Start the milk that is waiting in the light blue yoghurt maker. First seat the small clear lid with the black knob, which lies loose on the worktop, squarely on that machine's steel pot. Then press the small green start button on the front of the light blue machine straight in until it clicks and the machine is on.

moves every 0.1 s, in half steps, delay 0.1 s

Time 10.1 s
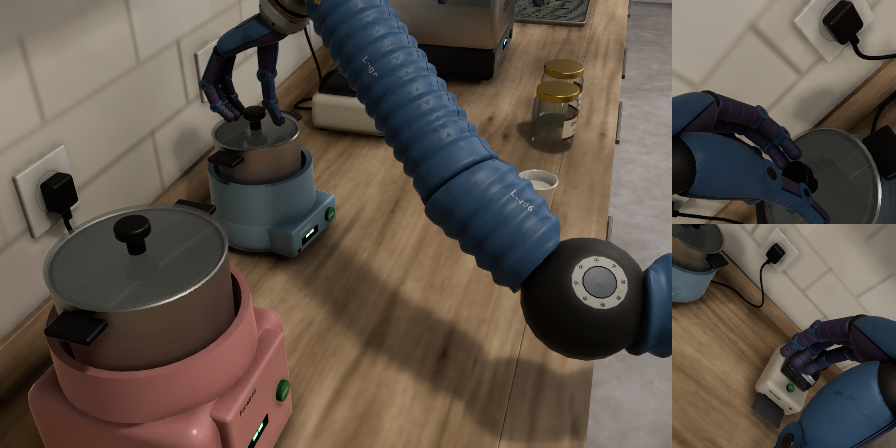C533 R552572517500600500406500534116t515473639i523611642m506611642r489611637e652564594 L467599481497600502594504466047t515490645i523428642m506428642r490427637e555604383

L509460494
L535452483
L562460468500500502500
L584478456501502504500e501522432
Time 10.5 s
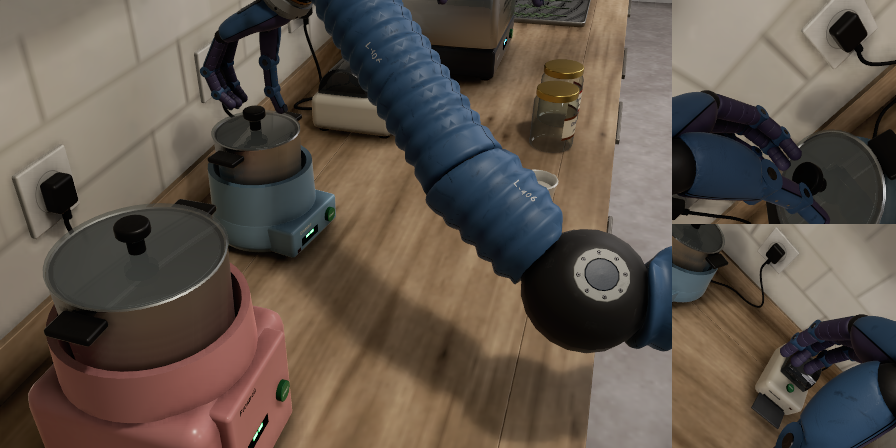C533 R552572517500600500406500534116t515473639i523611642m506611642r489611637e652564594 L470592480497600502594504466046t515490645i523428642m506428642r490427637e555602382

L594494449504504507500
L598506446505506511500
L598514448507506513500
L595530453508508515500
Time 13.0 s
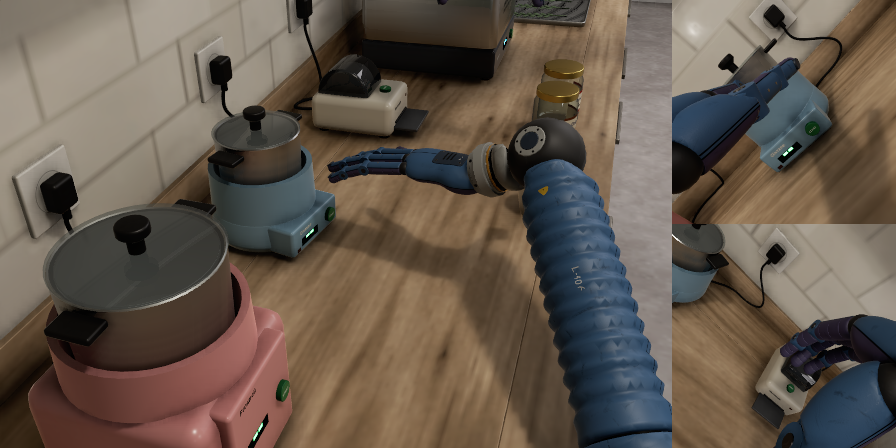C533 R552572517500600500406500534116t515473639i523611642m506611642r489611637e652565594 L518631459463590521579543456035t575388587i526345617m505331622r482343617e574643325

Lt494504508i502507507m500532521r501511510
Lt488513517i502524520m500603521r504570528
Lt478519519i502531523m501634470r508623495
Lt470517512i502524515m501598424r508613441
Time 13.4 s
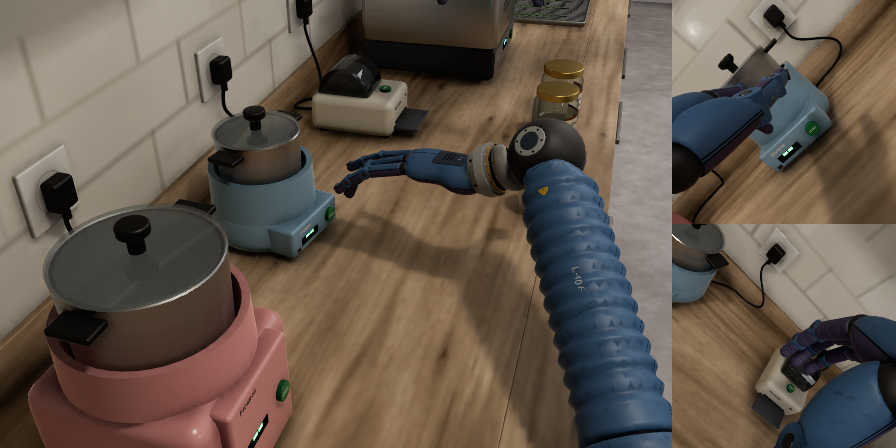C533 R552572517500600500406500534116t515473639i523611642m506611642r489611637e652565594 L518631459463590521579543456000t562393598i529357628m504402648r485384640e574643325

Lt478515508r505560424
Lt488506500i500510505
Lt496504501m500499493
hold
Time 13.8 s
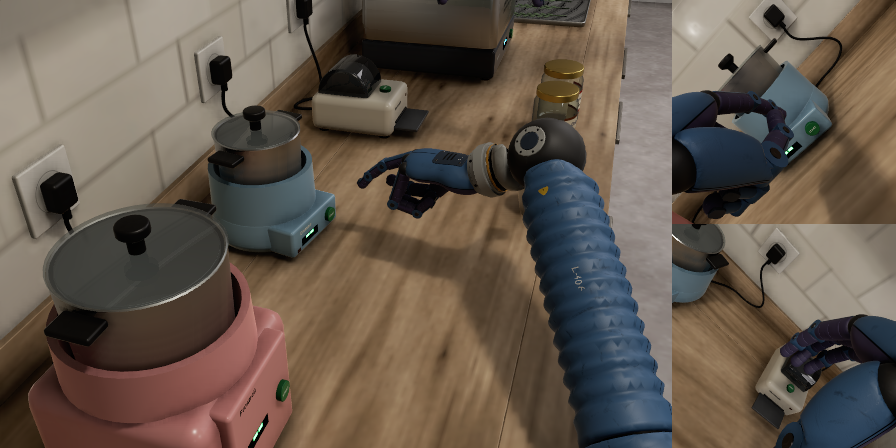C533 R552572517500600500406500534116t515473639i523611642m506611642r489611637e652565594 L518631459463590521579543456000t536409607i530378640m505469569r492473566e574643325

L500506502t499501500r500500497
L499522502m500500499
L493544506
L485562512r500499498
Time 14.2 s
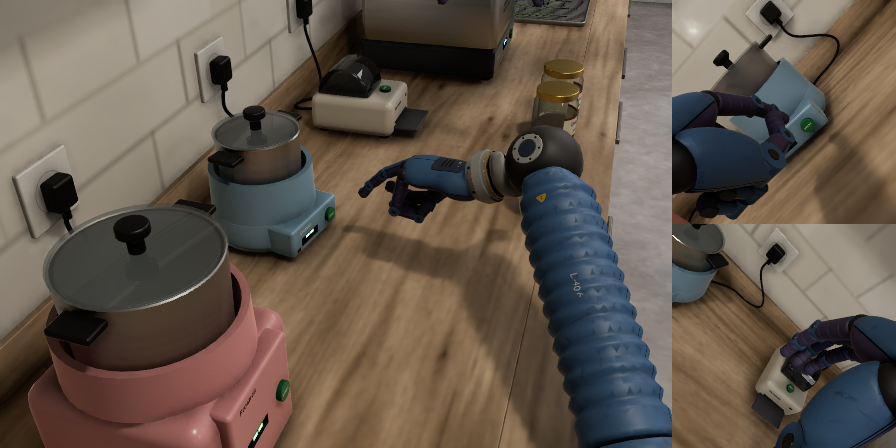C533 R552572517500600500406500534116t515473639i523611642m506611642r489611637e652565594 L517635459463590521579543456000t535410607i530382642m505469568r492473563e574644325

L472560519e505530513
L461540526e494516526
L461516524
L500500500r500499500
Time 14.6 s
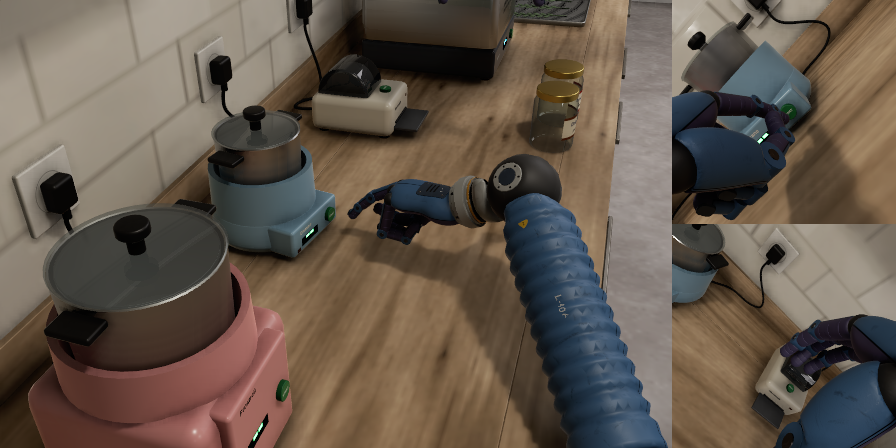C533 R552572517500600500406500534116t515473639i523611642m506611642r489611637e652565594 L513644461463590521579543456000t535410607i530382642m505469567r492472561e576649326

hold
hold
hold
L502498501
Le498496500
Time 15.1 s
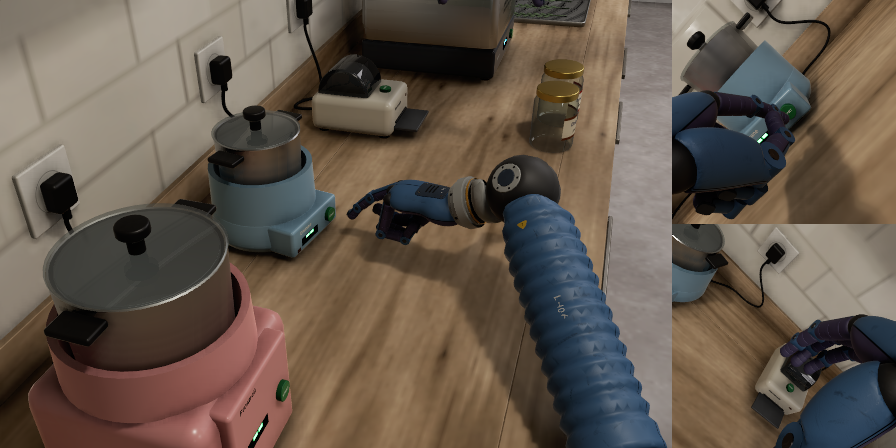C533 R552572517500600500406500534116t515473639i523611642m506611642r489611637e652565594 L513644461463590521579543456000t535410607i530382642m505469567r492471561e576649326

Le494474491
L502494500e490454484
R504496501 Le489446482
Le490446484
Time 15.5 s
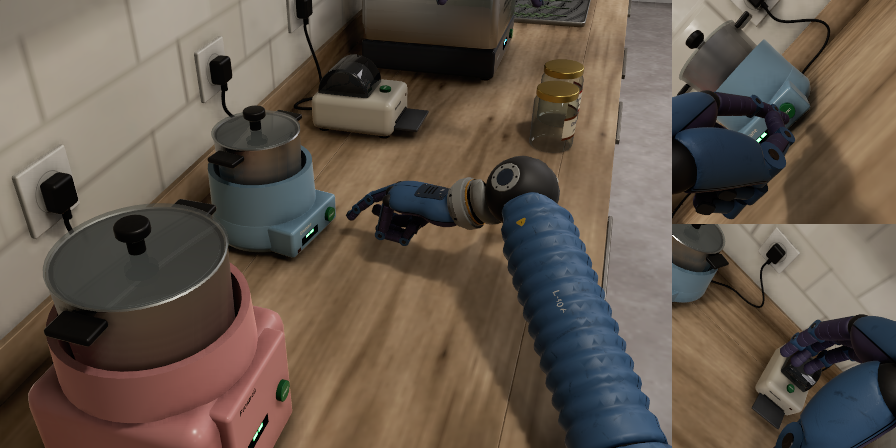C533 R552572517500600500406500534116t515473639i523611642m506611642r489611637e652565594 L513645461463590521579543456000t535410607i530382642m505469567r492471561e574644324

Le492448485
Le493450489
Le492452494
hold
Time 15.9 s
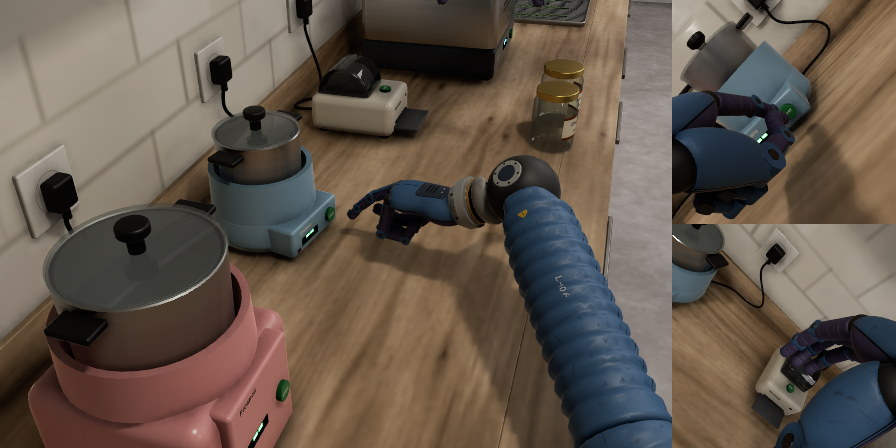C533 R552572517500600500406500534116t515473639i523611642m506611642r489611637e652565594 L513644461463590521579543456000t535410607i530382642m505469567r492471561e573632320

hold
hold
hold
L490502509
L476508518e489504523
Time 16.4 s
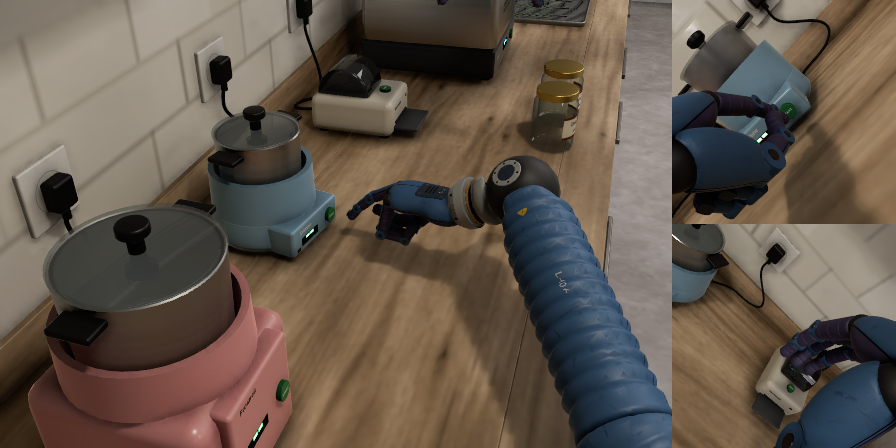C533 R552572517500600500406500534116t515473639i523611642m506611642r489611637e652565594 L513644461463590521579543456000t535410607i530382642m505469567r492471561e572629319

L472508519
L475500515498500500500
L483496513
L486494512
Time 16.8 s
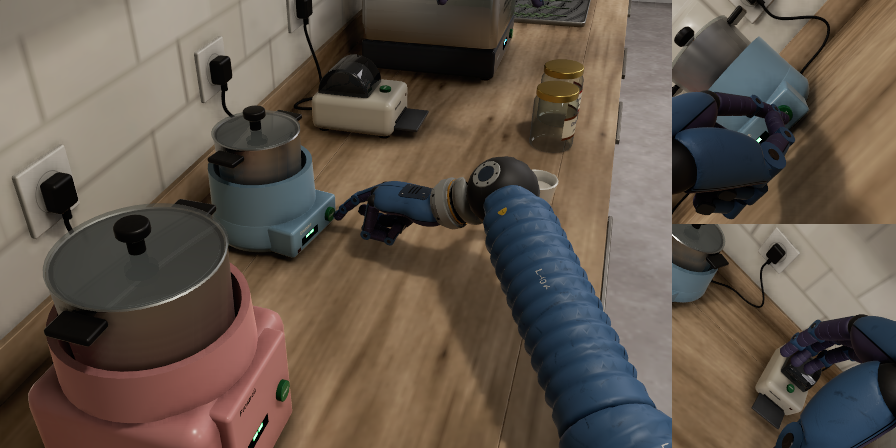C533 R552572517500600500406500534116t515473639i523611642m506611642r489611637e652565594 L507646465463591520579542456000t535410607i530382642m505469567r492471561e571629323

hold
Li501495498
L498500500
Li501493497
L502500500i502492497
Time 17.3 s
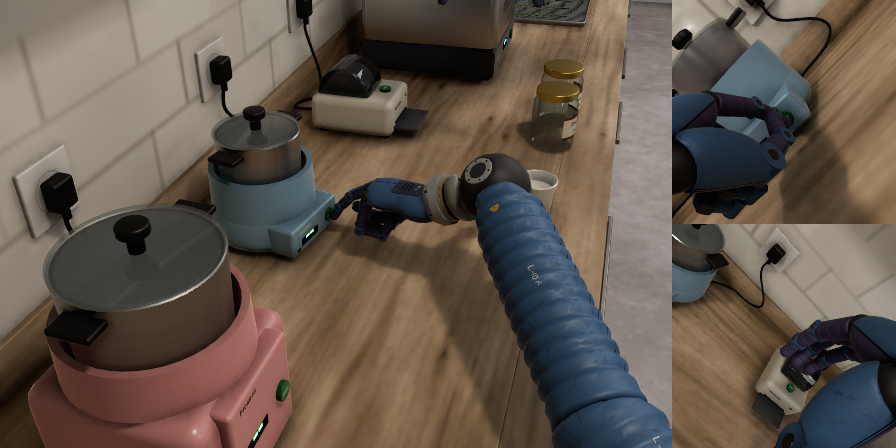C533 R552572517500600500406500534116t515473639i523611642m506611642r489611637e652565594 L506646466463590521579543455000t535410607i529387644m505469567r492471561e570629325

L515498492i502491497
L531492484
L549472475i502492497e510488473
L561450470i500501500e511476468
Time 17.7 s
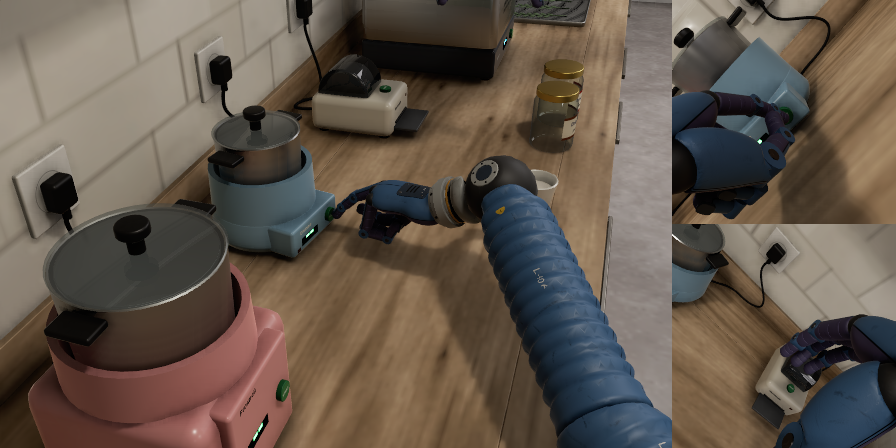C533 R552572517500600500406500534116t515473639i523611642m506611642r489611637e652565594 L508646464463591521579543456000t535410607i530379641m505469567r492471561e571629323

L551424473i499503501e506468476
L535406483i499504502e498460490
L526406487e494458500
L520416491e494464501
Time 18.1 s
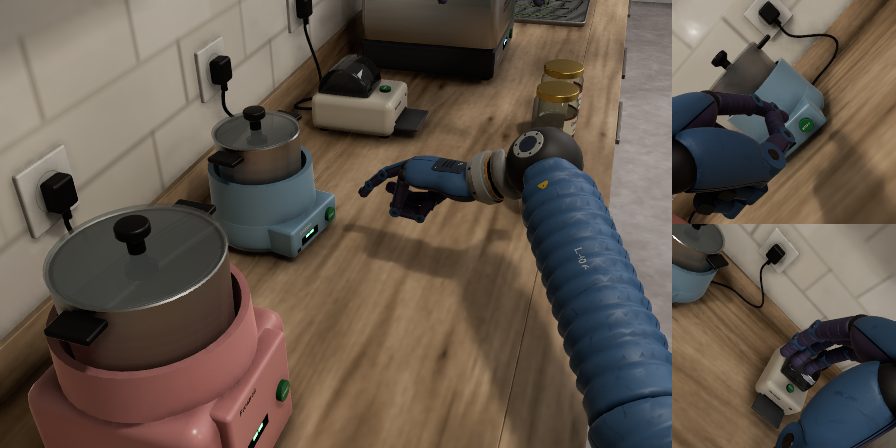C533 R552572516500600500406500534116t515473639i523611642m506611642r489611637e652565594 L518632459463590521579543456000t535410607i530381641m505469567r492471561e572622318

L515434494
L512456497
L508478498
hold
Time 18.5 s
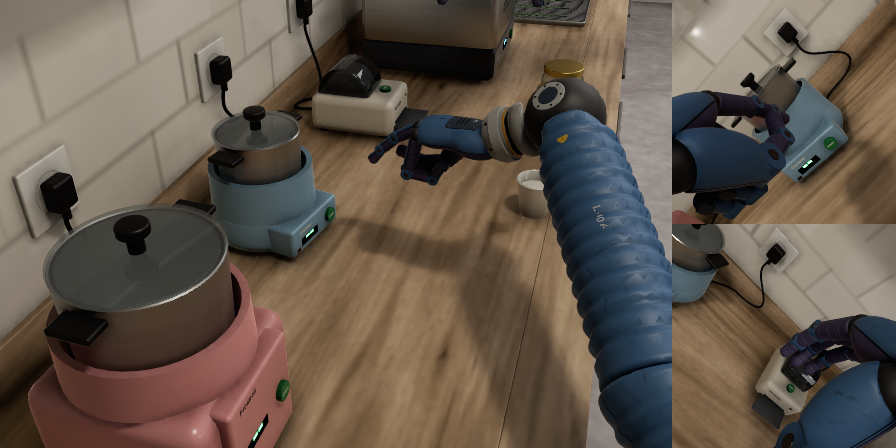C533 R552572517500600500406500534116t515473639i523611642m506611642r489611637e652565594 L521618457463591520579542455000t535410607i530382642m505469567r492471561e571615317

hold
L502496501
hold
hold
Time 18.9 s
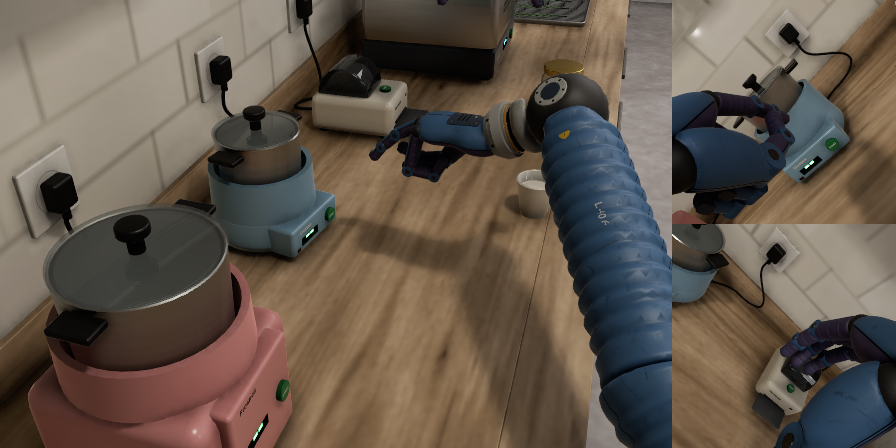C533 R552572517500600500406500534116t515473639i523611642m506611642r489611637e652565594 L521617457463591520579542455000t535410607i530382642m505469567r492471561e571615317

hold
hold
hold
hold
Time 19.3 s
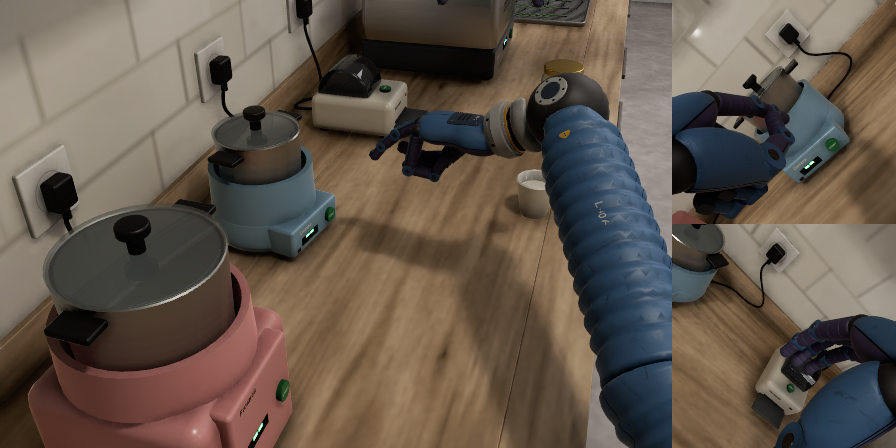C533 R552572517500600500406500534116t515473639i523611642m506611642r489611637e652565594 L521617457463591520579542455000t535410607i530382642m505469567r492471561e571615317

hold
hold
hold
hold
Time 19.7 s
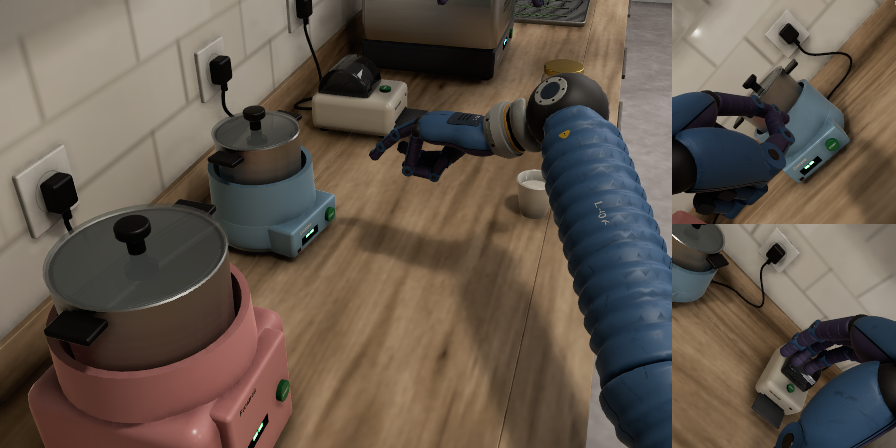C533 R552572517500600500406500534116t515473639i523611642m506611642r489611637e652565594 L521617457463591520579542455000t535410607i530382642m505469567r492471561e571615317

hold
hold
hold
hold
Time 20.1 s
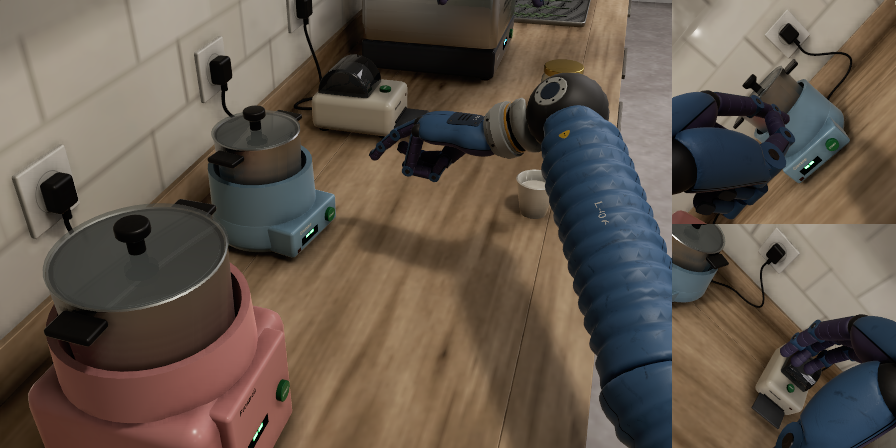C533 R552572517500600500406500534116t515473639i523611642m506611642r489611637e652565594 L521617457463591520579542455000t535410607i530382642m505469567r492471561e571615317

done
